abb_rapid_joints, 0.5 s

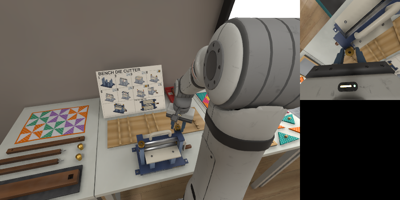R joints 14 6 129 0 45 20, 417 -88 967, 0 0 -100, 56 83 0, 35. Torso joints 458. Base. Camera 7 132 1500, 76 -16 -63, -21 -98 0
MoveAbsJ [13.9,5.6,128.9,0.0,45.2,20.1], vmax, fine, tool0;
g_MoveTo 35.2;
Set_torso [458.3];
Set_base [0.0,0.0,0.0];

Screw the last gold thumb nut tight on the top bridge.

MoveAbsJ [13.7,5.6,129.1,-0.3,44.9,-49.4], vmax, fine, tool0;
